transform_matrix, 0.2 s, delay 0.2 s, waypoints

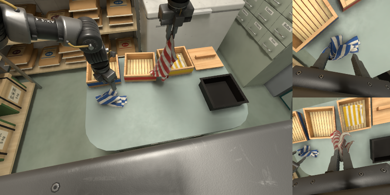R 583 -200 321, 11 0 -99, 3 -100 0, 10. L 531 100 122, 0 0 -100, -77 -64 0, 59. Camera 115 -12 681, 48 -9 -87, -18 -98 0
right matrix: 0.994 0.030 0.108 0.583 0.030 -1.000 0.001 -0.200 0.108 0.002 -0.994 0.321; gripper: 0.010
left matrix: 0.643 -0.766 0.001 0.531 -0.766 -0.643 -0.001 0.100 0.002 0.000 -1.000 0.122; gripper: 0.059

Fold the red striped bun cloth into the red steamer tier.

right matrix: 0.994 0.055 0.089 0.564 0.055 -0.998 0.003 -0.212 0.089 0.002 -0.996 0.320; gripper: 0.005
left matrix: 0.643 -0.766 0.002 0.531 -0.766 -0.643 -0.001 0.099 0.002 -0.001 -1.000 0.121
